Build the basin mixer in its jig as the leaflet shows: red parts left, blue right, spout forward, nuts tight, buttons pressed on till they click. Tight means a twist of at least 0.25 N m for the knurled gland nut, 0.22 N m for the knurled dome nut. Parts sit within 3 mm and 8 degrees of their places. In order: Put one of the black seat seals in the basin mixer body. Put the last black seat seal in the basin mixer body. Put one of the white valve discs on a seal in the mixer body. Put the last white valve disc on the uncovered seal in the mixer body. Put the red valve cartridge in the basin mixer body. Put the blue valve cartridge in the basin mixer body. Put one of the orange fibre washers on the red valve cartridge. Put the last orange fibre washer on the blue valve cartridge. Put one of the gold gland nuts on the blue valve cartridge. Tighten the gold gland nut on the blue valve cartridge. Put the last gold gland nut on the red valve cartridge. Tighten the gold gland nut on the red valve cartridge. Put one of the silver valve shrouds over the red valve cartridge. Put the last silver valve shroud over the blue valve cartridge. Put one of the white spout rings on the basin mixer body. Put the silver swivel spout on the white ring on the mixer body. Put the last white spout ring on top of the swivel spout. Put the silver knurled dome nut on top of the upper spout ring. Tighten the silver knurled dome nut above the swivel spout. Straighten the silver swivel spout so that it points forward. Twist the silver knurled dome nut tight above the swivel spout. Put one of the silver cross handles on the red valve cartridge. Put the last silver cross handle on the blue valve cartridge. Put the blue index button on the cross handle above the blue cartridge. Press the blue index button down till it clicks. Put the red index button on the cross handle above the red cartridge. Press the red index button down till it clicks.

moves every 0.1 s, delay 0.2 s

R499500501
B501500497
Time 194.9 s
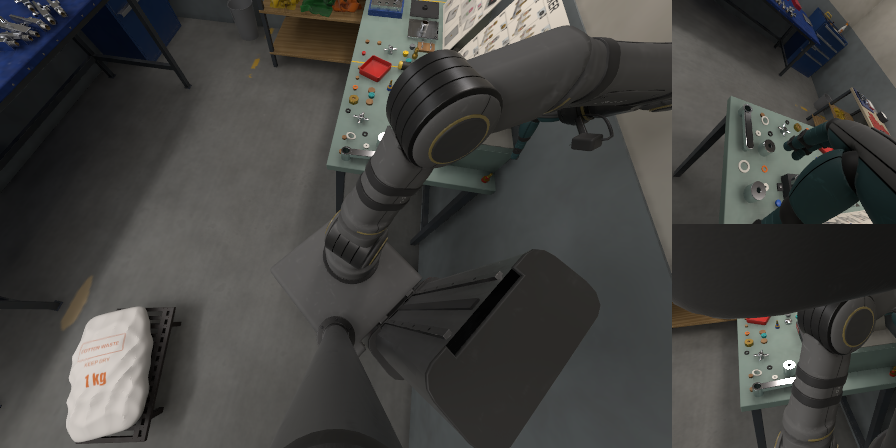C568 R584593333500600500434500575081t513490603i518589604m503589605e528544298 E459569

B502500490
B504500479
B507500468
B510500458
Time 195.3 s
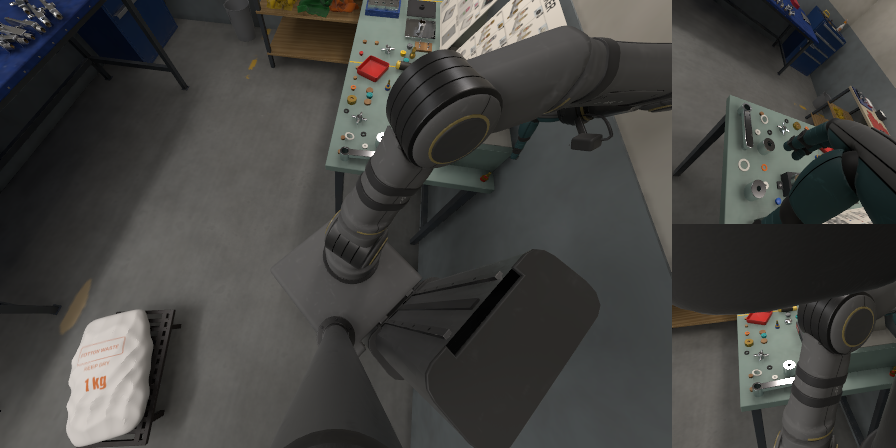C568 R584593333500600500434500575081t513490603i518589604m503589605e528544298 E459569

B512499449
B513499441
B514499434
B516499427
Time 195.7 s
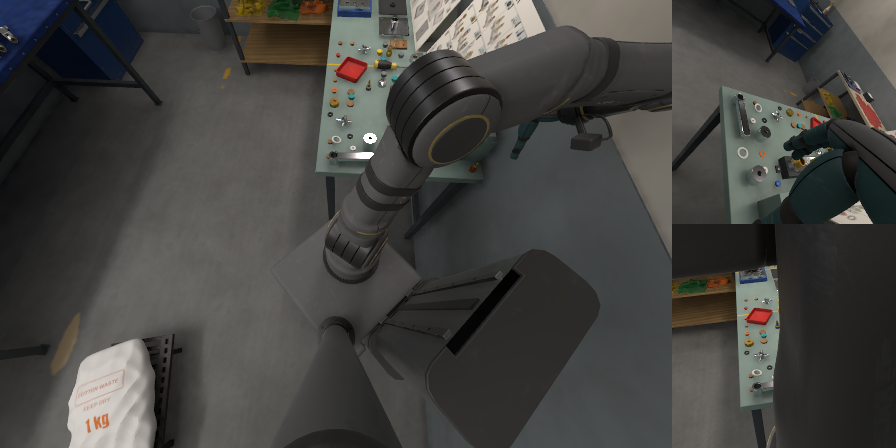C568 R584593333500600500434500575081t513490603i518589604m503589605e528544298 E459569

B517499422
B518499419
B518498418
B519498417
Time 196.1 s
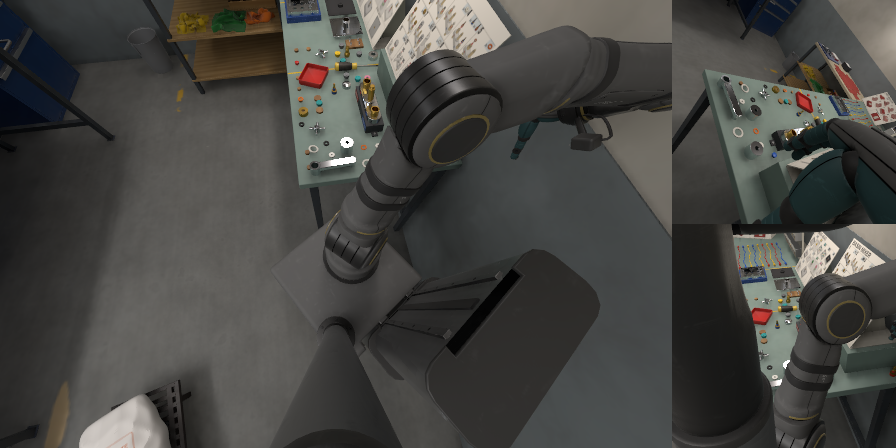C568 R584593333500600500434500575081t513490603i518589604m503589605e528544298 E459569

B518499418
B518499420
B517499424
B515499430
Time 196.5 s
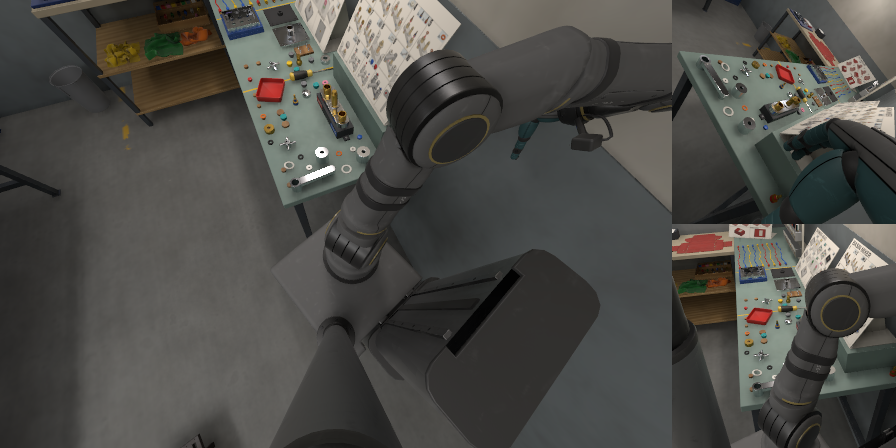C568 R584593333500600500434500575081t513490603i518589604m503589605e528544298 E459569

B514499437
B512499444
B510499453
B508500463
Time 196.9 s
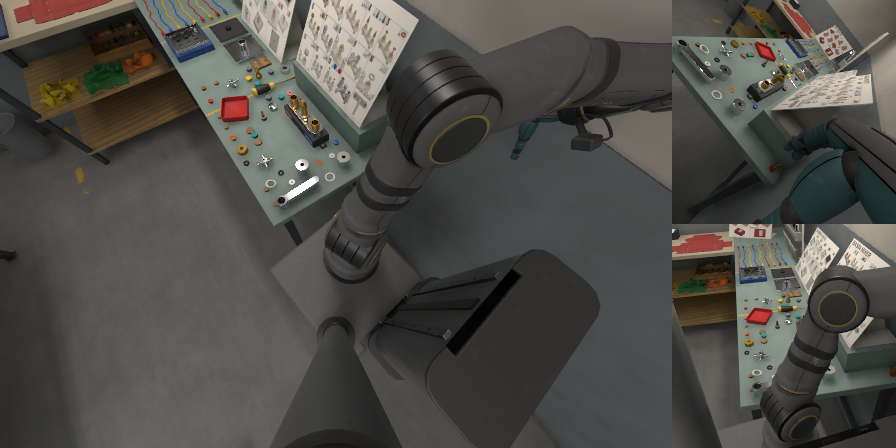C568 R584593333500600500434500575081t513490603i518589604m503589605e528544298 E459569

B506500473
B504500484
hold
hold
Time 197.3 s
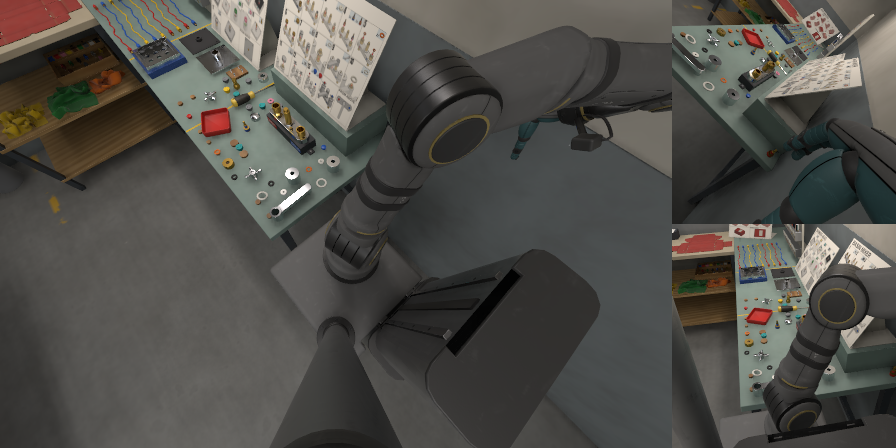C568 R584593333500600500434500575081t513490603i518589604m503589605e528544298 E459569

hold
hold
hold
E512495
E538483
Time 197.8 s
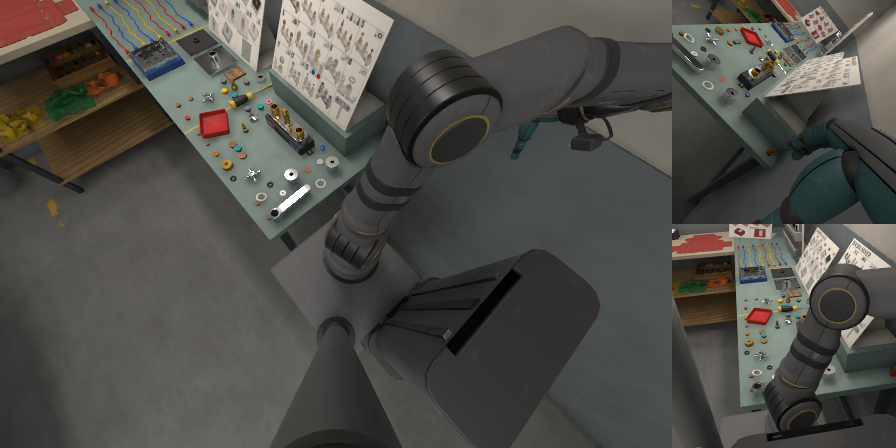C568 R584593333500600500434500575081t513490603i518589604m503589605e528544298 E459569

E572467
E602453
E619445
E618446
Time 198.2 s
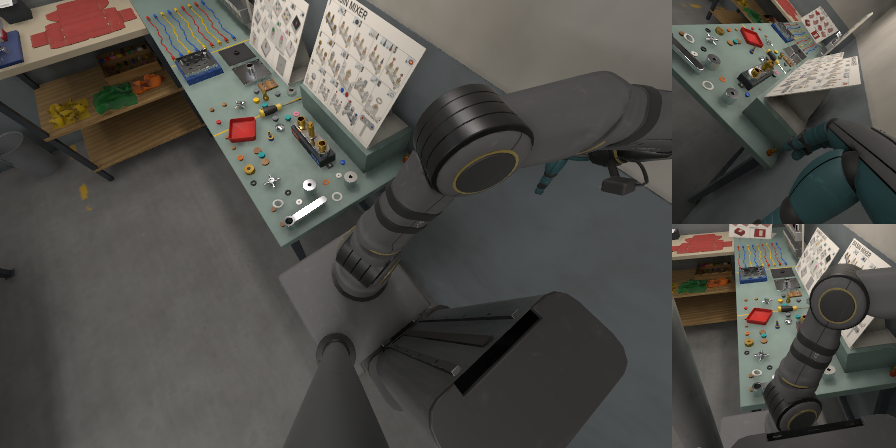C562 R605595310500600500453500588081t513490603i518589604m503589605e542545288 E472563

E599455
E564471
hold
hold
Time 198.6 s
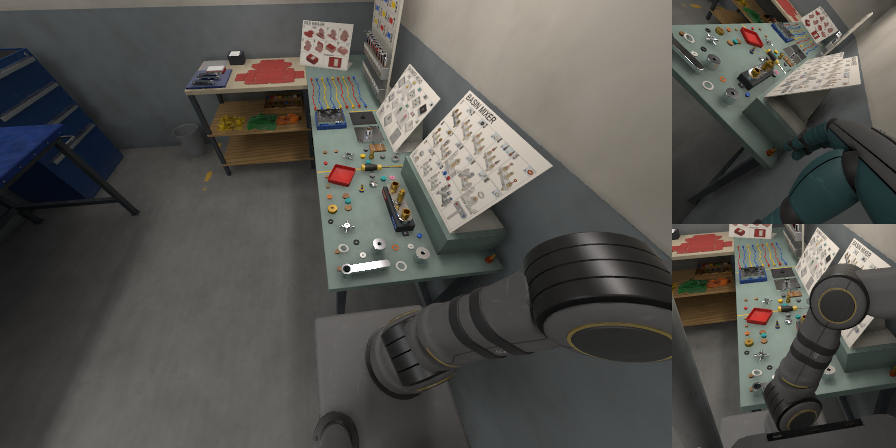C550 R628598253500600500497500600081t513490603i518589604m503589605e562549262 E499551

hold
hold
hold
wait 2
Ri499500500m500496500
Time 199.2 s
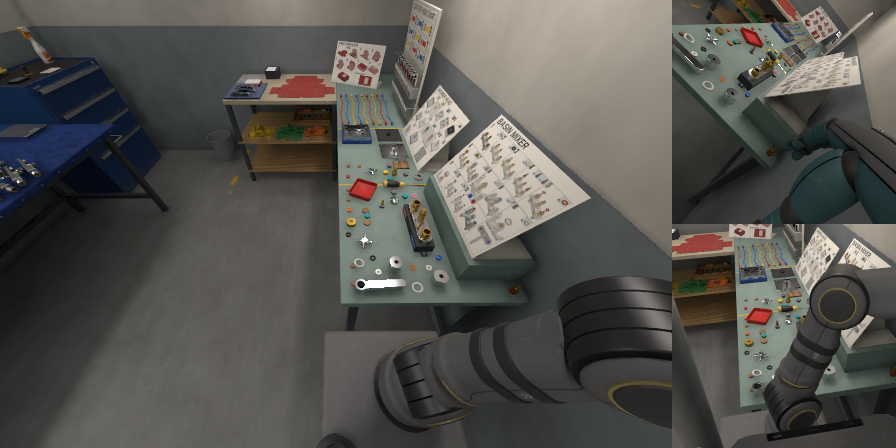C550 R628599250500600500499500600081t513490603i518589604m503589605e562549261 E500550

Ri498500500m500476497
Ri496500500m501455480
Ri496500500m501456466
Rm501474463
Rm501491480
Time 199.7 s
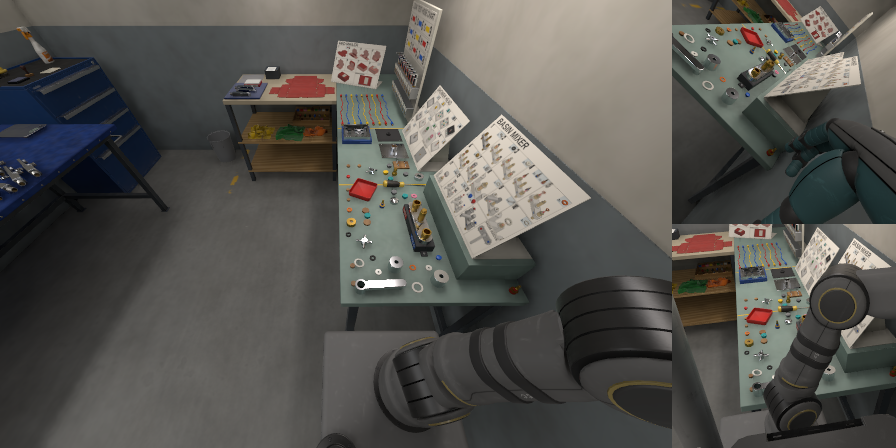C550 R628599250500600500499500600065t513490603i514589604m504546587e562549261 E500550

hold
Rm500499495
R499500502t500502501i500498501
R496500509t500507501i500493499
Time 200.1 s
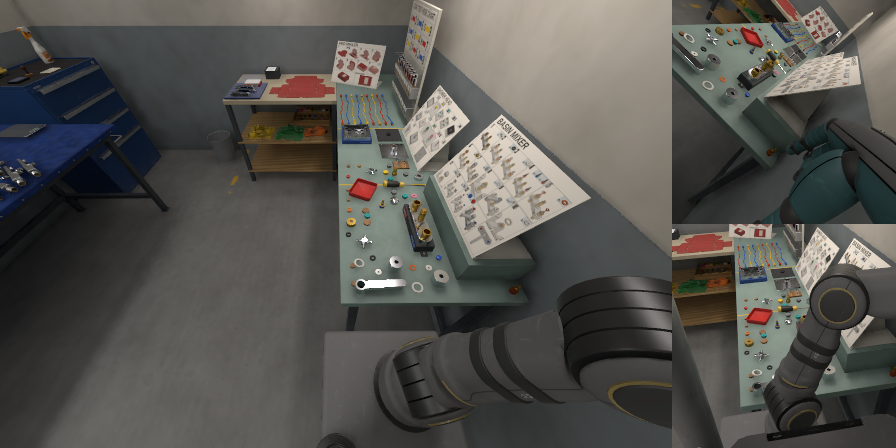C550 R628599250500600500499500600060t513490603i513588604m505537566e562549261 E500550

R491501519t500510498i500488494m500500499
R484506534500499500500t500512494i500488489
R477511546i500489488
R472517555i500490492
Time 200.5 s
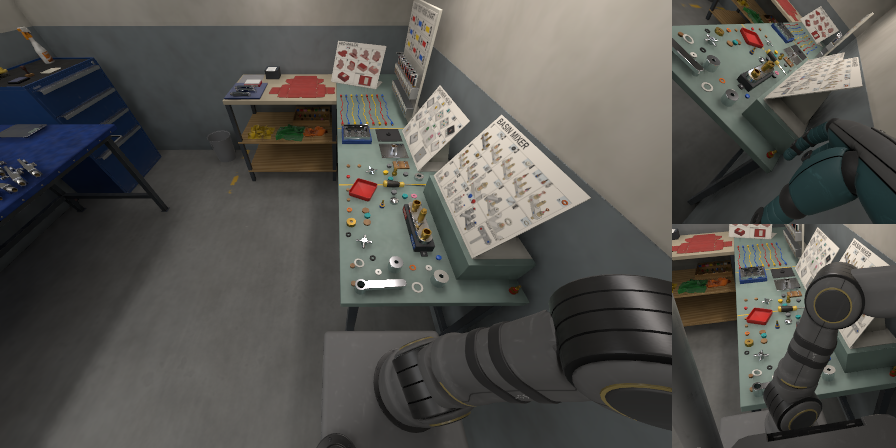C550 R626599255500600500499500600044t512499602i513574599m505537562e558548260 E500550

R470520559500499500500t496498492i500491497
R469522560i500497499
R468523560500498500500t499499488i500497500
R467524559t500506492
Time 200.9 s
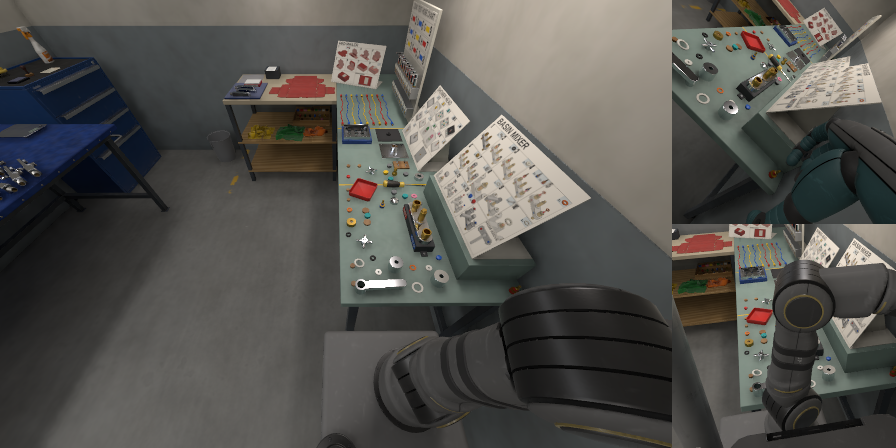C550 R616606273500600500498500600030t513507598i513563592m505537562e543546257 E500550

R467524559t500505498i500498499
R466524558500499500500t500506500i501493498m500500499
R466525558t500501499i500501500m500500501
R466525557501499500500t500501498i499502501
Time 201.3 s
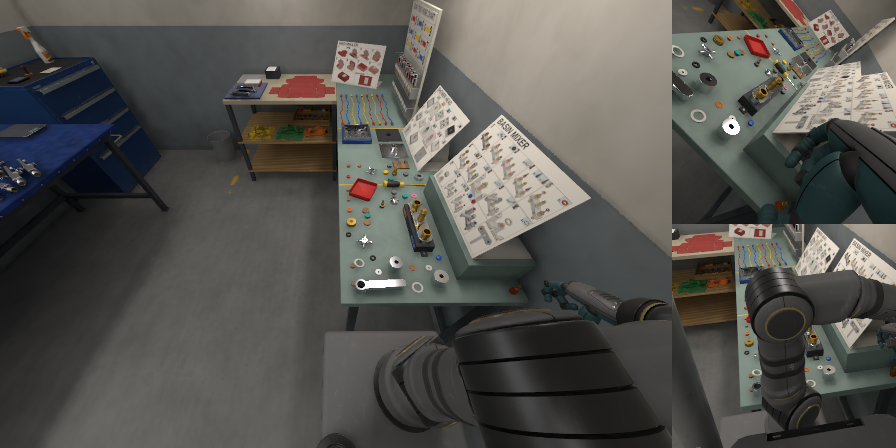C550 R605614293500600500496500600024t513512593i514560591m505537562e535547253 E500550

R466526557501499500500t500502498i499503501m500500501
R465525557501498500500t500503498i500497499m500500499
R464526557t501509498i502491497m500500497
R464526556t501500500i500500499m500500499
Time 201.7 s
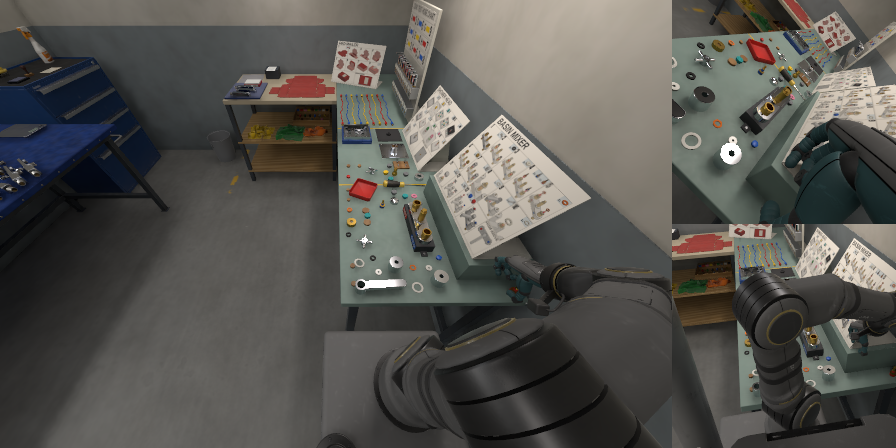C550 R594622311500600500495500600021t513515591i514561591m505537563e533547252 E500550

R463526555t500499501i499504501m500500501
R462526555500499500500
R462526554
R461526554501499500500
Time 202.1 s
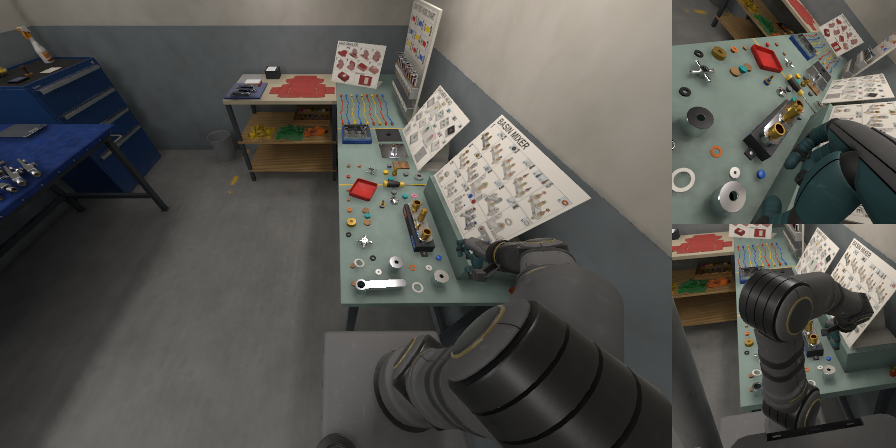C550 R581631330500600499494501600020t513516591i514561591m505537562e537546256 E500550

R461526553501499501500
R459526553
R458527552501499500500
R457527552501499500500
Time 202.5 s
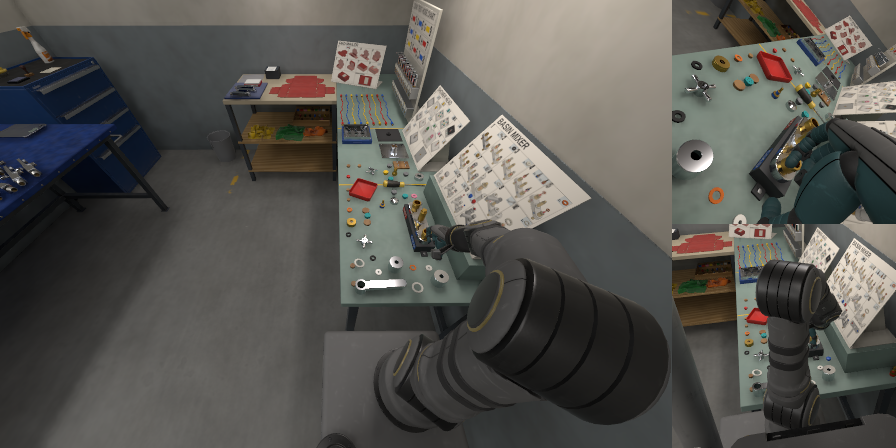C550 R568640347500600499493501600021t513516591i514562591m505537562e544546266 E500550

R456527550501498500500
R454526549
R452526548
R450525546
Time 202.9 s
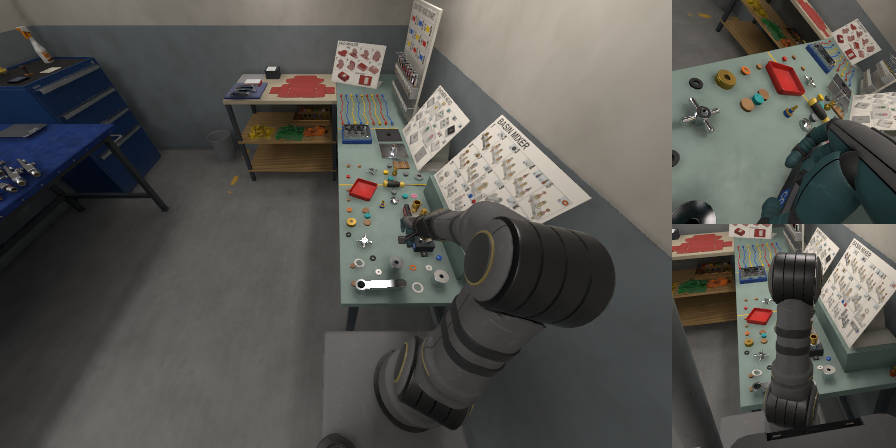C550 R553649363500600499491501600021t513516591i514562591m505537562e548549280 E500550

R448525543501499500500
R446525540
R444525536
R444523530
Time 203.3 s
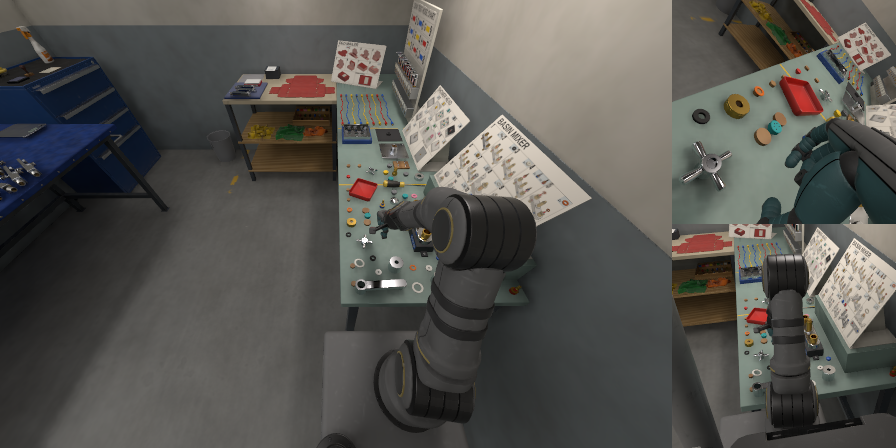C550 R536658377500600499490501600021t513516591i514562591m505537562e542556295 E500550

R445521523
R453516515
R463511509
R478505504
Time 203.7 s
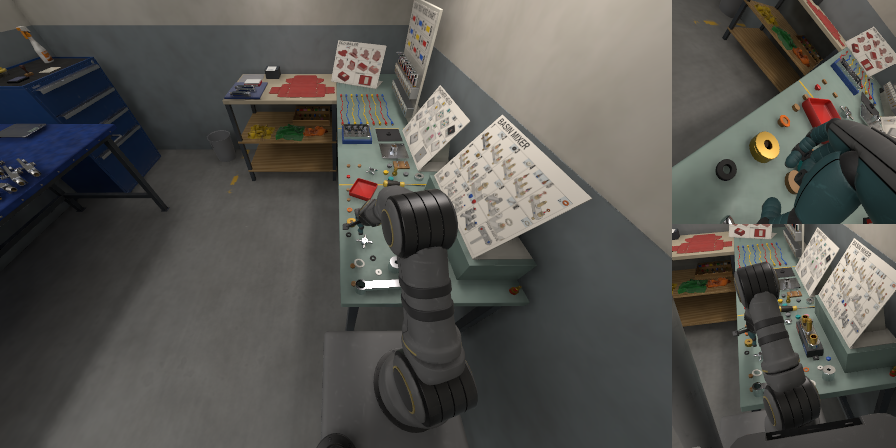C550 R518665385500600499490501600021t513516591i514562591m505537562e527563303 E500550

R490502502
hold
hold
R500500500500499500500
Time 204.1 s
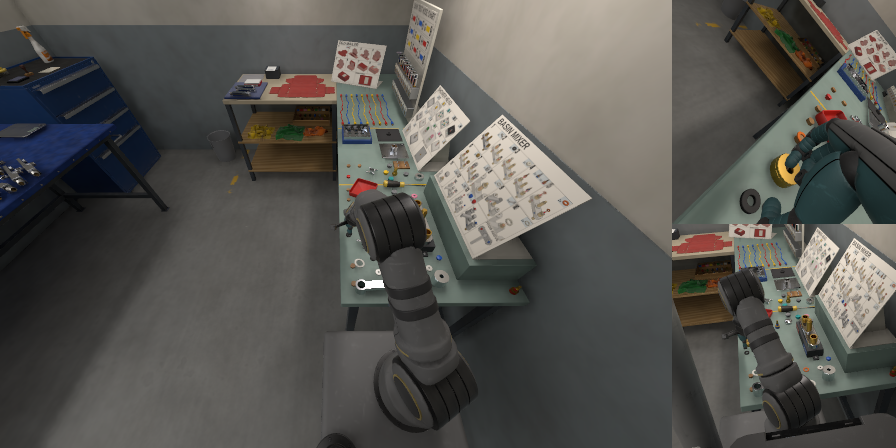C550 R512666386500600500490500600021t513516591i514562591m505537562e522566303 E500550

hold
R502504500
R503513501
R505523501
R505530501
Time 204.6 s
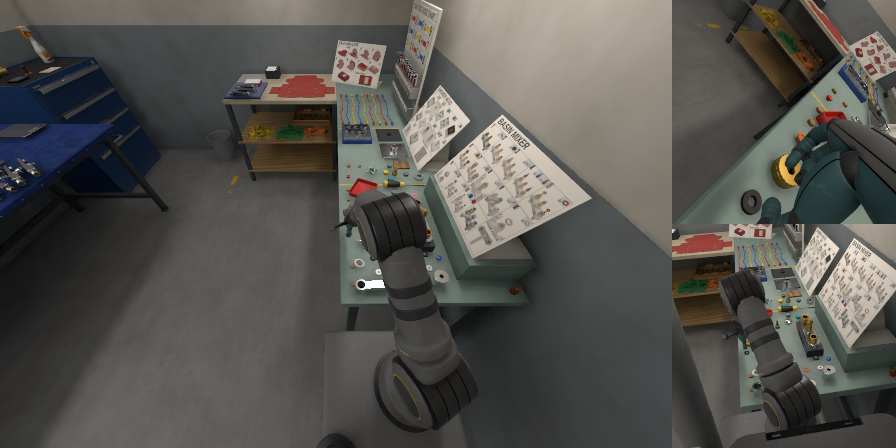C550 R513667386501600500489500599021t513516591i514562591m505537562e524566305 E500550

R504529500
R502524500
R501516500
hold
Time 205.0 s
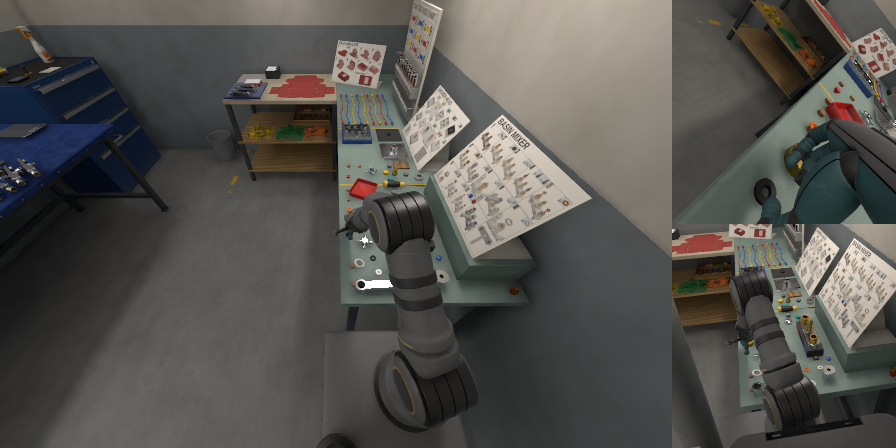C550 R514677386501600500489500599021t513516591i514562591m505537562e530571311 E500550

hold
hold
hold
hold
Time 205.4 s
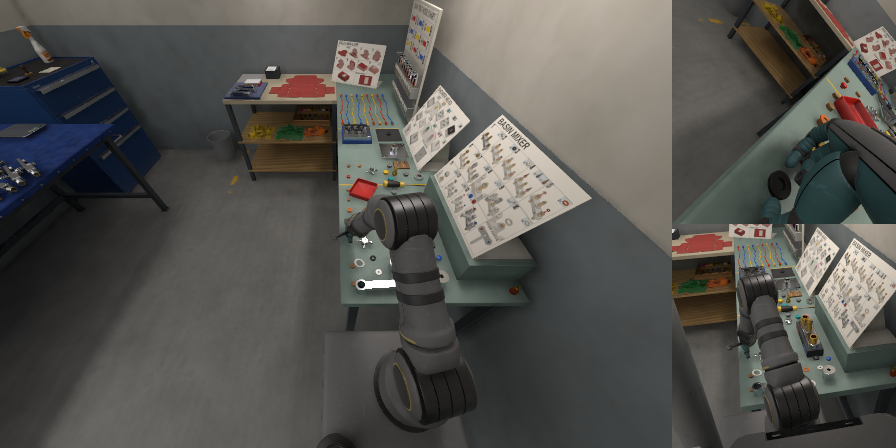C550 R514680386500600500489500599021t513516591i514562591m505537562e531572312 E500550

hold
R501500500
R502500500
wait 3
R500500500t500503500i500498500
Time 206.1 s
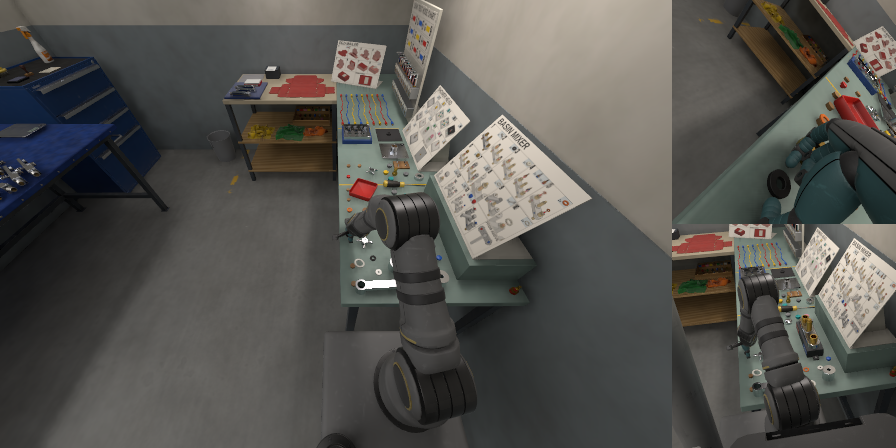C550 R514680386500600500489500599021t513516591i514562591m505537562e531572312 E500550

R499500500t501505499i501495500
hold
Rt501503500i501495500
R500500500t500502500i500495500
Rt500502500i500495500
Rt500502500i500495500
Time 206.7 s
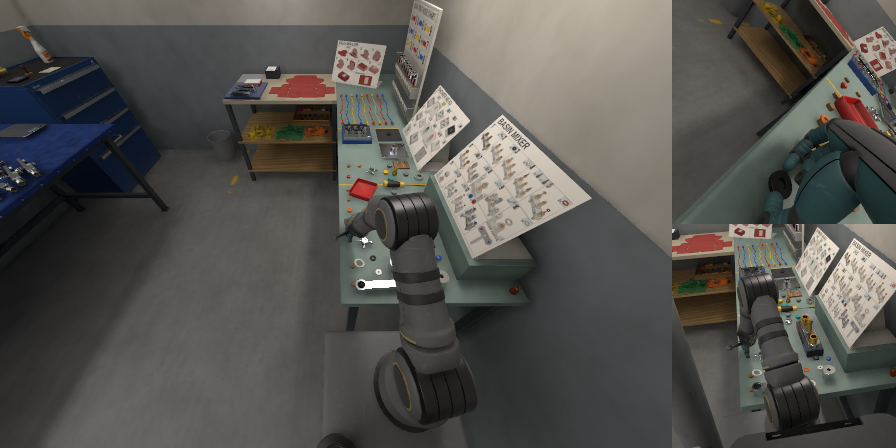C550 R514680386500600500489500599013t514521590i515556591m505537562e531572312 E500550

Ri500500501
Rt500501499i500499499m500500499
Rt500503498i500497498m500500497
hold
R501499500t501503499i501496499m500500497
